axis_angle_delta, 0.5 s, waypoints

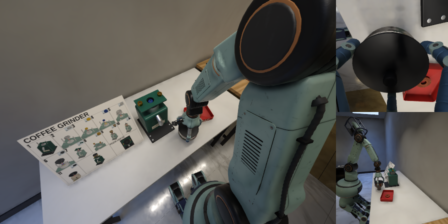R 311 -47 845, 0 0 -100, 87 -50 1, 106, tips 0 -66 147, 51 29 146, -52 29 146. Base. Head -22 53. Camera 44 182 1452, 55 -22 -80, -37 -93 0

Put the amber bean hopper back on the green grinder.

position: 0.0 0.0 0.9; rotation: 0.02 0.03 1.00 0.5; gripper: 8.8; thumb: 0.0 1.9 0.0; index: -2.5 -1.4 -0.3; middle: 2.4 -1.3 -0.2
base: 0.0 0.0 0.0
